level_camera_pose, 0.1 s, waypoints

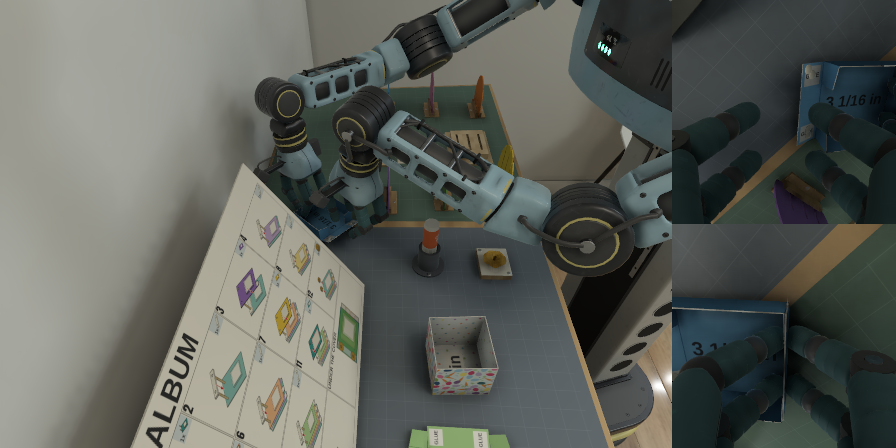R -100 579 635, 11 98 -13, -66 18 73, 0, tips 19 -5 131, 19 8 131, -19 8 130, -19 -6 131. L -15 531 540, -12 98 14, -65 -18 73, 30, tips 19 23 131, 19 -23 130, -19 -23 130, -19 23 131. Base. Camera 600, -6 71 70, 100 8 0
R475645409511598487434518573000t500500500i500500500m500500500r500500500 L496633385488598514435482573030t500500500i500500500m500500500r500500500 B500500500

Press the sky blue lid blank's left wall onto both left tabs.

R475645409512598487434518573000t500504498i500494497m500495498r500503499 L494633387488598514435482573032t500501500i500499501m500499500r500501501
